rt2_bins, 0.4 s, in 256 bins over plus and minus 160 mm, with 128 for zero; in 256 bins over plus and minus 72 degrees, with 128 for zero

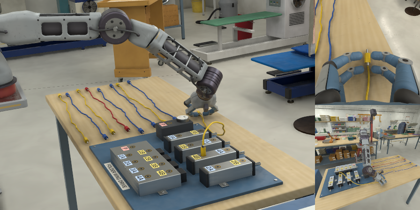R 929 8 11, 16 71 -68, 97 -22 -1, 17, tips 18 -18 131, 18 15 131, -18 16 131, -18 -16 130. Base. Camera 151 -1682 661, 32 89 -31, 93 -36 -7

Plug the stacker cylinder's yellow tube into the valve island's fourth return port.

0 128 128 125 128 128 128 247 128 133 128 128 123 128 128 123 128 128 133 128 128 128 128
